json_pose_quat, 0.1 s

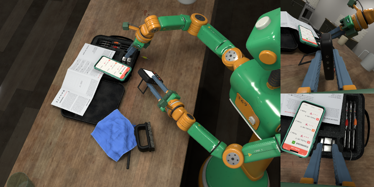R 374 -500 996, 38 -33 -86, -68 -74 -1, 21. L 360 -302 1018, 10 -99 -7, -77 -12 63, 25. Camera 672 398 2124, -19 -51 -84, -90 44 -7
{"right": {"position": [0.374, -0.500, 0.996], "rotation": [0.090, 0.899, -0.351, 0.245], "gripper": 0.021}, "left": {"position": [0.360, -0.302, 1.018], "rotation": [0.600, 0.674, -0.282, 0.324], "gripper": 0.025}}

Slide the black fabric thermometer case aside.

{"right": {"position": [0.377, -0.503, 0.984], "rotation": [0.091, 0.898, -0.356, 0.244]}, "left": {"position": [0.360, -0.302, 1.019], "rotation": [0.601, 0.674, -0.282, 0.325], "gripper": 0.001}}
